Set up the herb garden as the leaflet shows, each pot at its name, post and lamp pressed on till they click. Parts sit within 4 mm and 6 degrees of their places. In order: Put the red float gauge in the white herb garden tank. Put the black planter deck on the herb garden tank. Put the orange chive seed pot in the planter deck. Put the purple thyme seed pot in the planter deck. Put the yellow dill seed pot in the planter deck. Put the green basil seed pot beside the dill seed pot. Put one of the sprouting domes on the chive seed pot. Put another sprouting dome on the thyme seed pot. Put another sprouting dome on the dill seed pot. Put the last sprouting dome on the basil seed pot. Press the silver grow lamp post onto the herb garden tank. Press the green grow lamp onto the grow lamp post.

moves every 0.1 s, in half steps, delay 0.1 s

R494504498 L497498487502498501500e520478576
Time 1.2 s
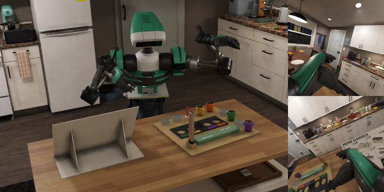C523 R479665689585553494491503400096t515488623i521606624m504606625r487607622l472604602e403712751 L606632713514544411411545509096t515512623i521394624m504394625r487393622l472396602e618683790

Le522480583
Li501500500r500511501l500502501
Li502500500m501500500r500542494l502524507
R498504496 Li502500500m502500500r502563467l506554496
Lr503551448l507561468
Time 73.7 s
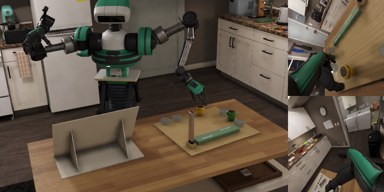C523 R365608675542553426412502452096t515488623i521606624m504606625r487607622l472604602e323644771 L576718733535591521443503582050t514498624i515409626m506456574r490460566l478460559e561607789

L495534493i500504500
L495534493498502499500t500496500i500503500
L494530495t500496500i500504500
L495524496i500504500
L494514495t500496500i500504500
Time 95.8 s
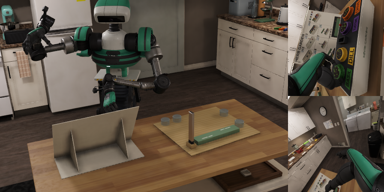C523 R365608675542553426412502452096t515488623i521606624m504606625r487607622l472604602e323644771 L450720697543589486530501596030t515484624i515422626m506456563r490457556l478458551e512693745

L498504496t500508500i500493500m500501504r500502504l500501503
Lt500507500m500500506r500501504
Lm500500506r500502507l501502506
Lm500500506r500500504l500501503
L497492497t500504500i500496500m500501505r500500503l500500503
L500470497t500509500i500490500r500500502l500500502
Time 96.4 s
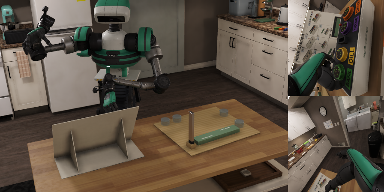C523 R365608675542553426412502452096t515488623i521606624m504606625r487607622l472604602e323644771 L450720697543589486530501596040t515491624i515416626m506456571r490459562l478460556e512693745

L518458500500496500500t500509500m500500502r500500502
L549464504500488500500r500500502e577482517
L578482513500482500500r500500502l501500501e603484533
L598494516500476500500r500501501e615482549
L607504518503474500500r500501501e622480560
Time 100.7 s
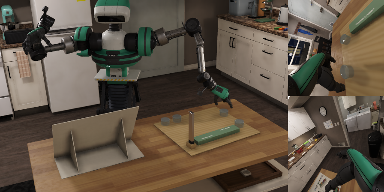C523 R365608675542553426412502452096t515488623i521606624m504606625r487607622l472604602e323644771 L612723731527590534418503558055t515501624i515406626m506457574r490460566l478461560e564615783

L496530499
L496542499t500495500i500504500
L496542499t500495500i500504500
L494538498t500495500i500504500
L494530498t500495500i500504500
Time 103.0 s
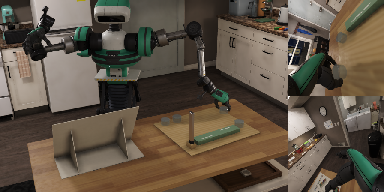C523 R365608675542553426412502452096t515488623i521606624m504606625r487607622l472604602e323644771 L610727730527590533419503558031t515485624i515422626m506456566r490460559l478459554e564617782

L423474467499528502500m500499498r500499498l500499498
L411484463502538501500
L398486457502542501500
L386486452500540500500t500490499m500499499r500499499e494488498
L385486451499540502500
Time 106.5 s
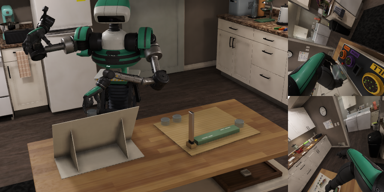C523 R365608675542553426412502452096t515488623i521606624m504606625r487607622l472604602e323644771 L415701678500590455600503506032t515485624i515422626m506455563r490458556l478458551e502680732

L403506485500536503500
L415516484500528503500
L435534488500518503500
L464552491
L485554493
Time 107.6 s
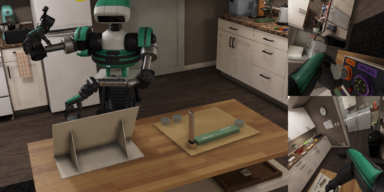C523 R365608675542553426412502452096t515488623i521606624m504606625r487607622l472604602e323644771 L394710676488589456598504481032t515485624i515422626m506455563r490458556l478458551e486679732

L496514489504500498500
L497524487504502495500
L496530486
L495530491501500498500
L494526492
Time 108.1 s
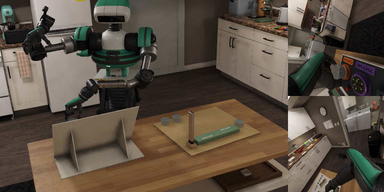C523 R365608675542553426412502452096t515488623i521606624m504606625r487607622l472604602e323644771 L395715675490590458598502480032t515485624i515422626m506455563r490458556l478458551e485679732

L495520493
L495512493
L495508493
hold
hold
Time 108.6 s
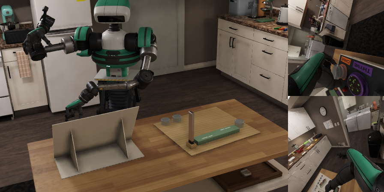C523 R365608675542553426412502452096t515488623i521606624m504606625r487607622l472604602e323644771 L395717675490590458598502480032t515485624i515422626m506455563r490458556l478458551e485680732

L494506492t500495500i500505500
Lt500499500i500501500
Lt500501500i500499500
L495504493t500501500i500498500
Lt500502500i500498500
Lt500503500i500498500
Lt500507500i500493500m500501504r500501504l501502502
Lt500505500i500494500m500502507l500501502
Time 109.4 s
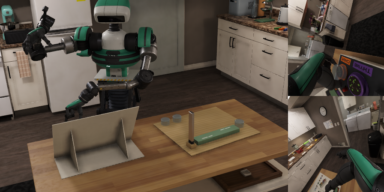C523 R365608675542553426412502452096t515488623i521606624m504606625r487607622l472604602e323644771 L394717675490590458598502480037t514489624i515419626m506455563r490458556l478458551e485679732

Lm500502507r500503504l500502505
Lm500501507r500501505l500501504
L495492493t500506500i500494500m500500505
L495468493t500508500i500492500r500499503l501500502
L509452502r500500502
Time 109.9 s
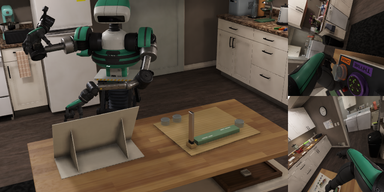C523 R365608675542553426412502452096t515488623i521606624m504606625r487607622l472604602e323644771 L395715675490590458598502480047t515496625i515410626m506457573r490460564l478461557e485679732

L536454519501502498500r500500502l500500502
L564470535503504500500l500500502
L582490545503506500500
L593506551503508500500
L594512552504508498500
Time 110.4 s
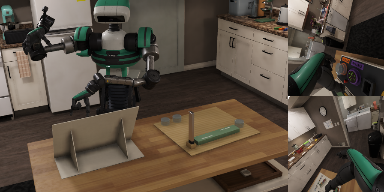C523 R365608675542553426412502452096t515488623i521606624m504606625r487607622l472604602e323644771 L408706684488590458597502478055t515501625i515406626m506457574r490460566l479461559e504682734

L594512552504508498500
L594512552504506498500
L595512555503506500500
L595512555503506500500
L594512552504508498500
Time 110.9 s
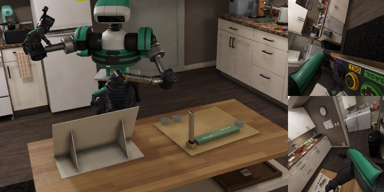C523 R365608675542553426412502452096t515488623i521606624m504606625r487607622l472604602e323644771 L433708698486591460596502472055t515501625i515406626m506457574r490460566l479461559e529683745

L595512548504508498500
L599516540504506498500
L599520530503506500500
L601522519503508500500
L603524507503508500500
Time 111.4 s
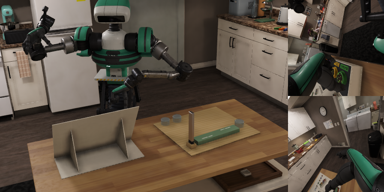C523 R365608675542553426412502452096t515488623i521606624m504606625r487607622l472604602e323644771 L459710709484591462594502466055t515501625i515406626m506457574r490460566l479461559e553673761

L604528500503506500500
L603528497503506500500
L602528496503508500500
L603528495503508500500
L602530493503508500500
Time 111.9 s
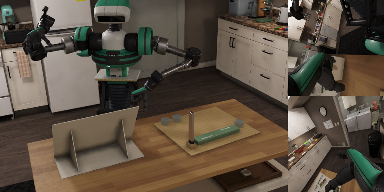C523 R365608675542553426412502452096t515488623i521606624m504606625r487607622l472604602e323644771 L487716711482591464592502460055t515501625i515406626m506457574r490460566l479461559e565651774

Re515486476 L602528493504506498500e514384527
L600528495504506498500
L599526496503508497500
L587528499
L569526498
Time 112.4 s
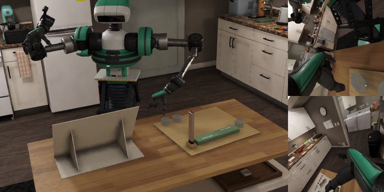C523 R365608675542553426412502452096t515488623i521606624m504606625r487607622l472604602e323644771 L514721711481592465589502455055t515501625i515406626m506457574r490460566l479461559e567636778

L544522497503502500500
L517514496
hold
hold
L493504496
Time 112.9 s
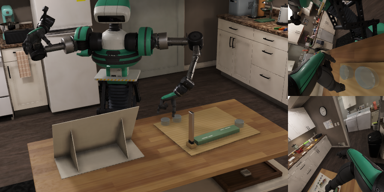C523 R365608675542553426412502452096t515488623i521606624m504606625r487607622l472604602e323644771 L523724711481592466589502455055t515501625i515406626m506457574r490460566l479461559e567635778

hold
hold
hold
L494506498
hold
hold
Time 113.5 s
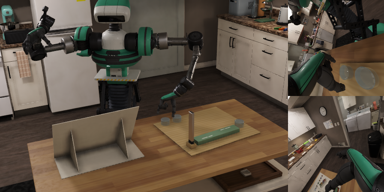C523 R365608675542553426412502452096t515488623i521606624m504606625r487607622l472604602e323644771 L523724712481592466589502455055t515501625i515406626m506457574r490460566l479461559e567635778

hold
L494516495500502500500t500496500i500503500
L492530494
L491540495t500496500i500503500
L494540495501502498500t500496500i500503500
L494536498t500496500
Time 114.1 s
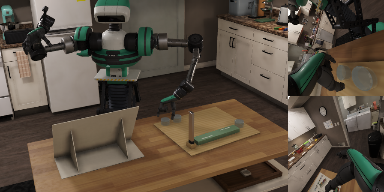C523 R365608675542553426412502452096t515488623i521606624m504606625r487607622l472604602e323644771 L522731711480592466589502454048t515496625i515409626m506457574r490460566l479461559e567641777

L494530498t500496500i500503500
L494518498t500496500i500503500
Lt500496500
Li500503500
Lt500497500i500503500
Lt500497500
Lt500497500i500503500
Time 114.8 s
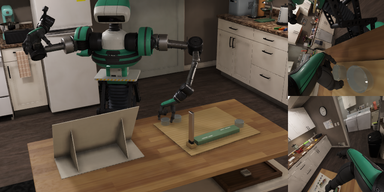C523 R365608675542553426412502452096t515488623i521606624m504606625r487607622l472604602e323644771 L522734711481592466589501454037t515488625i515416626m506457574r490460566l479461559e567643777

Lt500497500i500504500
Lt500497500
Lt500497500i500504500
Lt500497500i500505500
Lt500501500i500500499
Lt501496499i501504499
Lt501491499i501508499m500500497r500500497l500500498
Lt501488498i501511499l501500497
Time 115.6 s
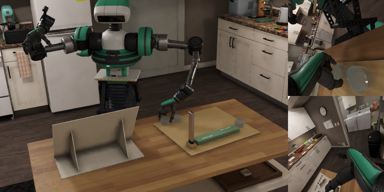C523 R365608675542553426412502452096t515488623i521606624m504606625r487607622l472604602e323644771 L522734711481592466589501454031t515485624i515421625m506457573r490460565l478461559e567643777

Lm500500497r500500497
Lt501488499i501512499m500500497r500500497l501499498
Lm500500497r500500497l501500498
Lm500500497r500500497l500500498
Lm500500497r500500497l500500498
hold
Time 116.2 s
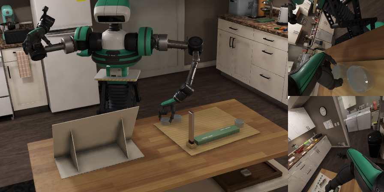C523 R365608675542553426412502452096t515488623i521606624m504606625r487607622l472604602e323644771 L522734711481592466589501454030t515484624i515422625m506457567r491460559l479460554e567643777

Lm500500497r500499497l500499498
hold
L494502495
L494484495t500488498m500499498r499499499l500499498
L491464495
L472450490
L447448482502502501500t501489499r500498499
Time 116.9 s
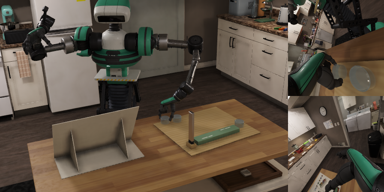C523 R365608675542553426412502452096t515488623i521606624m504606625r487607622l472604602e323644771 L522729711481592466589501454030t515484624i515421625m506456563r490459556l478458551e567639777

L418454474502506501500
L401464470502510501500
L390470466502512501500
L390470466502510501500
L390470466500508500500
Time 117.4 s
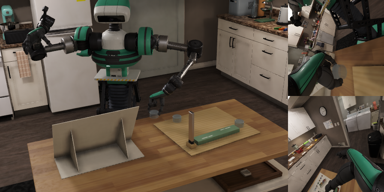C523 R365608675542553426412502452096t515488623i521606624m504606625r487607622l472604602e323644771 L501718705478592467586502449031t515484625i515422625m506456563r490457556l478458551e564655771

L391470469500508500500
L392472470499508502500
L393472469499508502500
L393474469499508502500
L393476466500508500500
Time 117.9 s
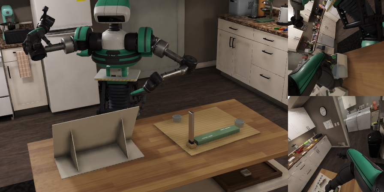C523 R365608675542553426412502452096t515488623i521606624m504606625r487607622l472604602e323644771 L475709698476592469582502443031t515484625i515422625m506456563r490457556l478458551e549671755

L392480468500508500500
L390484466499506502500
L390488466500506503500
L390488466500508503500
L390488466499508502500
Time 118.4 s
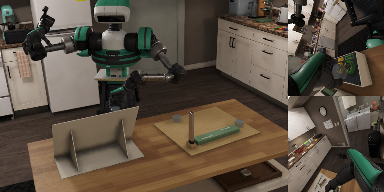C523 R365608675542553426412502452096t515488623i521606624m504606625r487607622l472604602e323644771 L448704691473592471578503437031t515484625i515422625m506456563r490457556l478458551e527677738

L390488466499506502500
L390488466499506502500
L390492466497508503500
L397506467497508503500
L412522469
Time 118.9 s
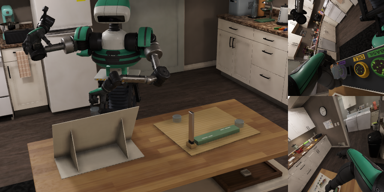C523 R365608675542553426412502452096t515488623i521606624m504606625r487607622l472604602e323644771 L420701684470592473573503432031t515484625i515422625m506456563r490457556l478458551e502673728

L444540477500502503500
L476552485
L495540491
L498520493e550514508
hold
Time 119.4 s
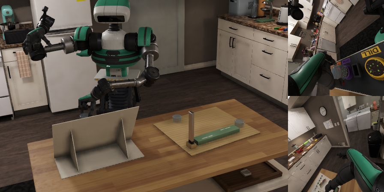C523 R365608675542553426412502452096t515488623i521606624m504606625r487607622l472604602e323644771 L411709682469591473572504430031t515484625i515422625m506456563r490457556l478458551e495674728

hold
L495504493500500500500
hold
hold
L496504492
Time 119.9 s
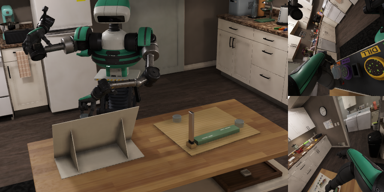C523 R365608675542553426412502452096t515488623i521606624m504606625r487607622l472604602e323644771 L411709682469591473572503430031t515484625i515422625m506456563r490457556l478458551e495674728

L496504489
L495504491
hold
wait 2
L492514494500498497500
L491524495499498494500
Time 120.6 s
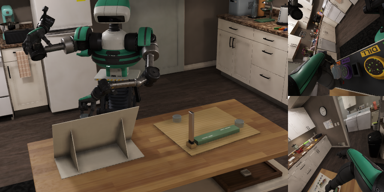C523 R365608675542553426412502452096t515488623i521606624m504606625r487607622l472604602e323644771 L411709681469591473572503430031t515484625i515422625m506456563r490457556l478458551e495674728

L491530495
L492530494501500498500
L492526494
L494518492
L495512493
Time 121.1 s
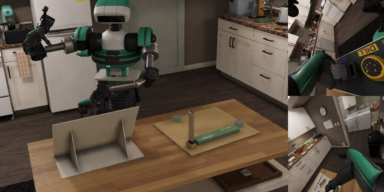C523 R365608675542553426412502452096t515488623i521606624m504606625r487607622l472604602e323644771 L411715681472592473572502431031t515484625i515422625m506456563r490457556l478458551e493675729

hold
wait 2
Lt500494499i500505499
Lt501500500i500501500
Lt500501500i500499500
Lt500502500i500499500
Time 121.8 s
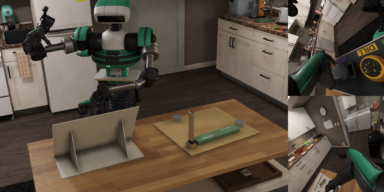C523 R365608675542553426412502452096t515488623i521606624m504606625r487607622l472604602e323644771 L411716681472592472572501431033t515486625i515420625m506456563r490457556l478458551e493675729

Li500498500
Lt500502500i500497500
Lt500507500i500493500m500501504r500501504l500501503
Li500495500m500502507
Lm500502507r500502507l501502506
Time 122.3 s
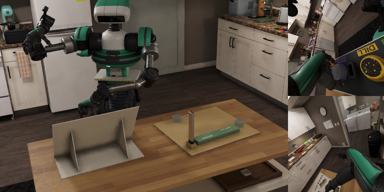C523 R365608675542553426412502452096t515488623i521606624m504606625r487607622l472604602e323644771 L411716681472592472572501431041t515492625i515414625m506457566r490458559l478459553e493675729

Lm500500506l500501504
L496490492t500505500i500495500m500499505r500499503l500500503
L496466492t500507500i500492500r500500502l500500502
L514450499500498500500r500500502
L548454511501494498500t500504500
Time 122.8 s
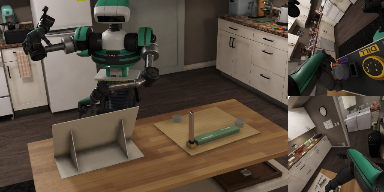C523 R365608675542553426412502452096t515488623i521606624m504606625r487607622l472604602e323644771 L412710681472592472573501431053t515499625i515407626m506457574r490459564l478460558e495674728

L581474521501490498500l500500501
L602494527502488501500r500501501
L609506531502488501500
L612512531503488500500e654506568
L611512529503486500500l501501501
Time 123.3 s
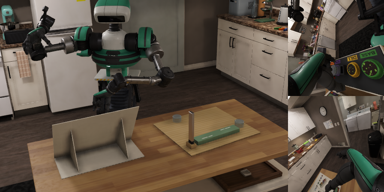C523 R365608675542553426412502452096t515488623i521606624m504606625r487607622l472604602e323644771 L437706689475592469579501439055t515501625i515406625m506457574r490460566l478460559e522677736

L611512529503486500500
L609512531503488500500
L612512531503488500500
L612514531503488500500
L611518529503486500500
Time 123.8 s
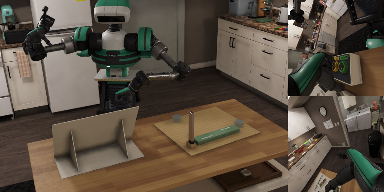C523 R365608675542553426412502452096t515488623i521606624m504606625r487607622l472604602e323644771 L466708698478592467586502448055t515501625i515406625m506457574r490460566l479461560e547673753

L608522530503486500500
L606524528502488501500e594376606
L605526527502488501500e579348596
L604530529503488500500
L604532529503488500500
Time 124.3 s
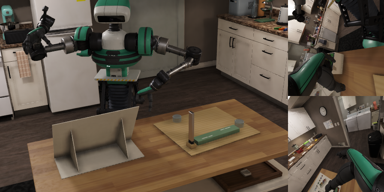C523 R365608675542553426412502452096t515488623i521606624m504606625r487607622l472604602e323644771 L495713706482592465591502458055t515501625i515406625m506457574r490460566l479461560e565650773

L605530527501488498500
L609530525501486498500
L611530529503486497500
L609528531503486497500e498444550
L605526530501486498500e502478554
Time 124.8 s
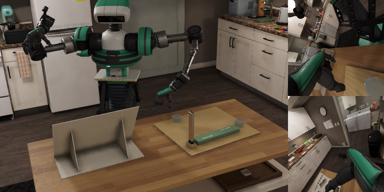C523 R365608675542553426412502452096t515488623i521606624m504606625r487607622l472604602e323644771 L523719714487592463595501470055t515501625i515406625m506457574r490460566l479461560e566624783

L590528526501488498500e505500548
L572528520e505512535
L545524511503498500500e505518522
R495506493 L519514503
hold
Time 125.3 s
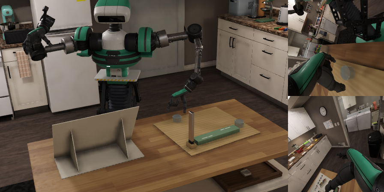C523 R365608675542553426412502452096t515488623i521606624m504606625r487607622l472604602e323644771 L540724719488592462597502475055t515501625i515406625m506457574r490460566l479461560e567626790

hold
L494502498
hold
hold
L496502499
L496500499
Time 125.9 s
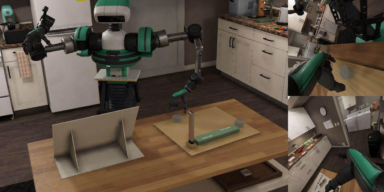C523 R365608675542553426412502452096t515488623i521606624m504606625r487607622l472604602e323644771 L540724720489592462597502475055t515501625i515406625m506457574r490460566l479461560e567626790

hold
hold
hold
L495516496503500497500t500498500i500502500
L497528497t500496500i500505500e503520500
L497538497503500497500t500496500e504528498
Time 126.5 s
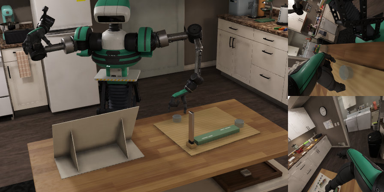C523 R365608675542553426412502452096t515488623i521606624m504606625r487607622l472604602e323644771 L540726720490592463597501476052t515499625i515408625m506457574r490460566l479461560e568627789

L495538496t500496500i500505500
L495534496t500496500i500505500
L496528499t500496500i500505500
L496518499t500496500i500505500
Lt500496500i500505500
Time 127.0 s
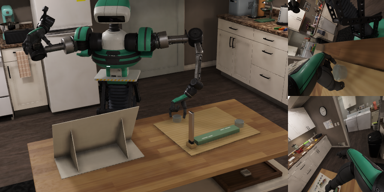C523 R365608675542553426412502452096t515488623i521606624m504606625r487607622l472604602e323644771 L541734720490593463597500476042t515493625i515416625m506457574r490460566l479461560e568632787

Li500505500
Lt500497500i500505500
Lt500497500i500505500
Lt500496500i500505500
Lt500496500i500505500
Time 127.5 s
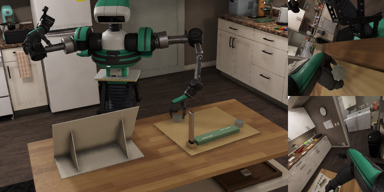C523 R365608675542553426412502452096t515488623i521606624m504606625r487607622l472604602e323644771 L541734720490593463597500476034t515489625i515424626m506457574r490460566l479461560e568632787

Lt500499500i500502500
Lt500494499i500506499m500500499r500500499l500499499
Lt501490499i501510498m500500497r500500497l500500497
Lt500488499i501511498l501500497
Lt500487499i501512498m500500497r500500497l501500497
Lm500500497r500500497l501499497
L495490496t501488499m500500497r500500497
